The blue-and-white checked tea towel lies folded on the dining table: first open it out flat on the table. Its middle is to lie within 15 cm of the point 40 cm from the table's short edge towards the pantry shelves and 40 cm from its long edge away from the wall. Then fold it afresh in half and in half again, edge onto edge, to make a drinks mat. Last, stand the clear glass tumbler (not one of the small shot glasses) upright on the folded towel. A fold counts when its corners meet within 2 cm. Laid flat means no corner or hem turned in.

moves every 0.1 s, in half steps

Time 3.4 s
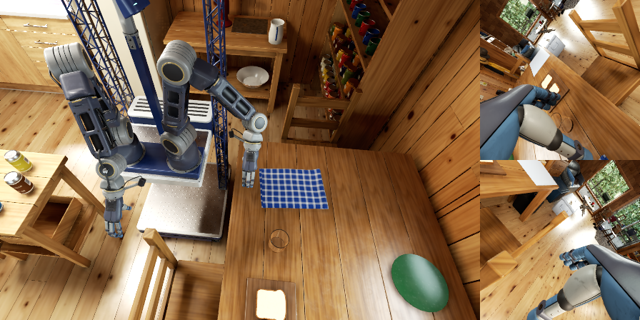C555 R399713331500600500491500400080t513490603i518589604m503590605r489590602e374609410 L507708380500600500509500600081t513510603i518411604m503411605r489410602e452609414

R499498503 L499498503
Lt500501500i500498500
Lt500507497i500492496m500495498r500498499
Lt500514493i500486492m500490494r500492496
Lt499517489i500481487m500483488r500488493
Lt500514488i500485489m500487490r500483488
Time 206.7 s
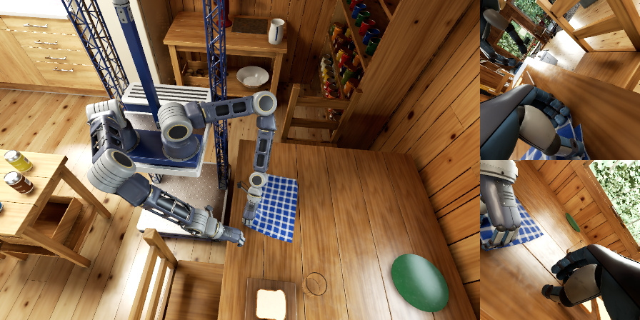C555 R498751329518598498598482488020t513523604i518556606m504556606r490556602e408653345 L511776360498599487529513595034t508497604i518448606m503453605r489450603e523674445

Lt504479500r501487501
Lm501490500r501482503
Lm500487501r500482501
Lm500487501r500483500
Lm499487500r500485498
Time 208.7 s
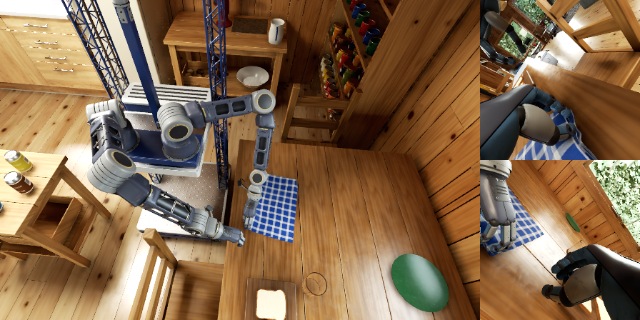C555 R498751329518598498598482488020t513523604i518556606m504556606r490556602e407653345 L511776363498599487529514595021t512473603i518452606m503426605r490415602e522675449

L501500519
L500500517
L500500511
hold
L500500504
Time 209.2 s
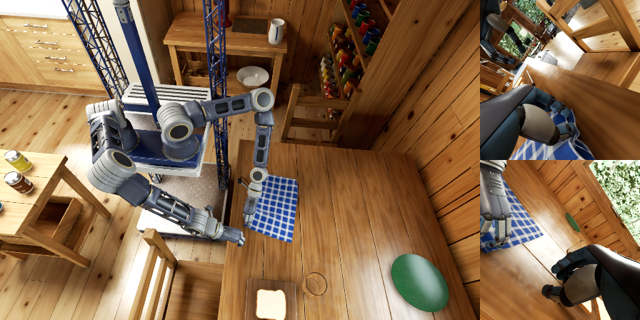C555 R498751329518598498598482488020t513523604i518556606m504556606r490556602e407653345 L511776366498599487529514595021t512473603i518452606m503426605r490415602e521675452

hold
Li500498500m500494500r500495500
hold
hold
hold
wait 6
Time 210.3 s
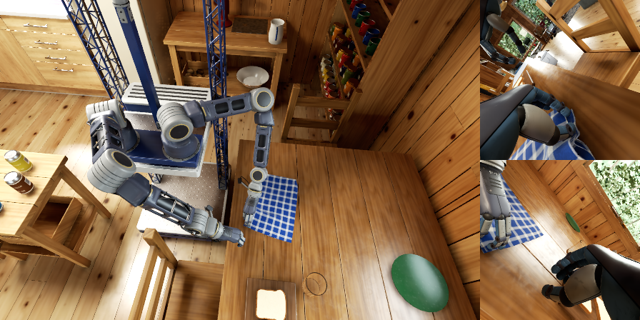C555 R498751329518598498598482488020t513523604i518556606m504556606r490556602e407653345 L511776366498599487529514595025t512473603i518450606m503420605r490410602e521675452

L498500501504502494500
L496502500510504486500
L496504500513506482500
L496502501515504484500
L496502501513504484500
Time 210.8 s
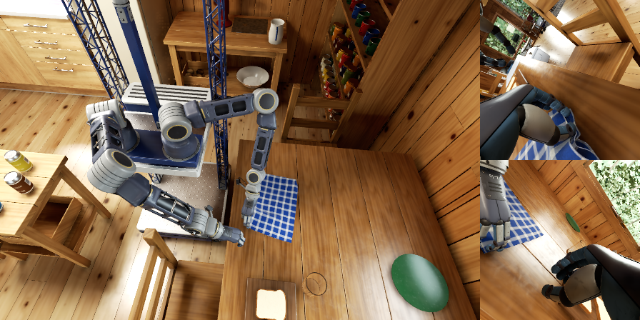C555 R498751329518598498598482488020t513523604i518556606m504556606r490556602e408653345 L511777366508600495532502595026t512473604i518450606m503420605r490410602e524665439

L496502501512504487500
L496502501508502493500
hold
hold
L500504504i500493500
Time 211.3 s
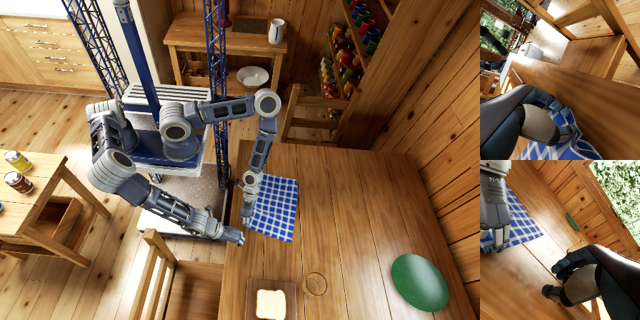C555 R498751329518598498598482488020t513523604i518556606m504556606r490556602e408653345 L511777365515599500534495594028t512476604i518450605m503420605r490410602e525660431

Li500491500
Li500490500
Li500487500
L499504503502500499500i500486500
hold
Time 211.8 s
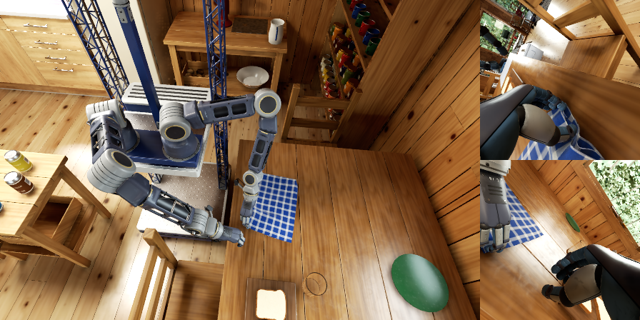C555 R498751329518598498598482488020t513523604i518556606m504556606r490556602e407653345 L511777365515599499534496594036t512476604i517435605m503420605r490410602e525660431

hold
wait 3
Li500490500
hold
hold
Li500492500
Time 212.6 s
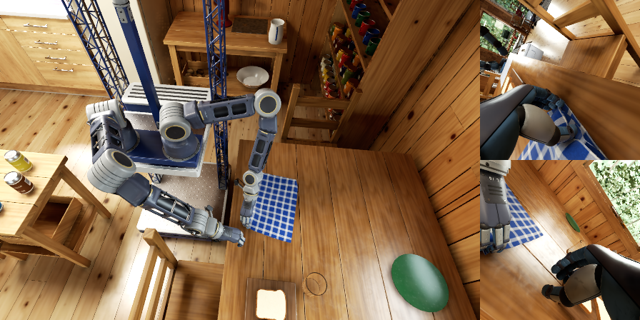C555 R498751329518598498598482488020t513523604i518556606m504556606r490556602e408653345 L511776366515599499534496594040t512476604i517428605m503419605r490410602e525660431

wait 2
Li501493500
hold
Li501493500
Li501493500
Li501493499
Li501493499
L499506503500500500500
L497508503498500501500
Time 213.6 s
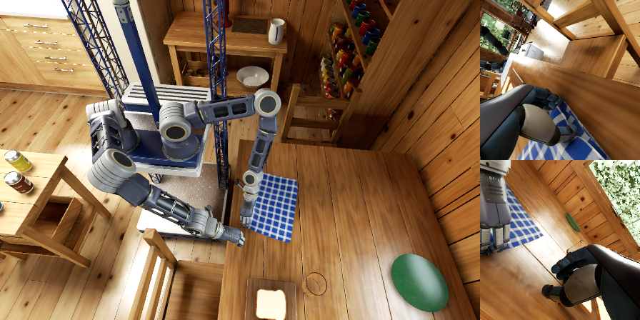C555 R498751329518598498598482488020t513523604i518556606m504556606r490556602e408653345 L511776366515599499534496594043t512476604i517423606m503418605r490410602e525660432

L497510503496500501500
L498510505494502502500
L499510503
L499508503500500500500
hold
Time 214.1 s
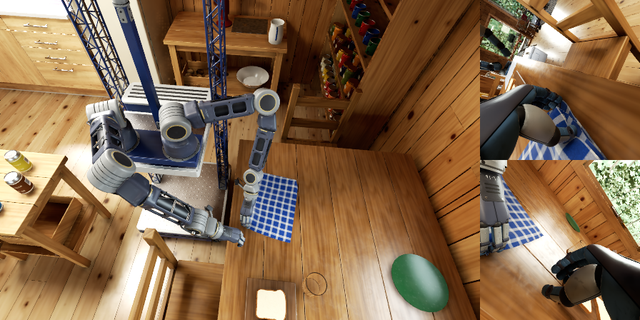C555 R498751329518598498598482488020t513523604i518556606m504556606r490556602e407653345 L511777366514599495534500594046t512476604i518418605m503418605r490410602e524663437

hold
Lt498518500
Lt498521500
hold
L500508504
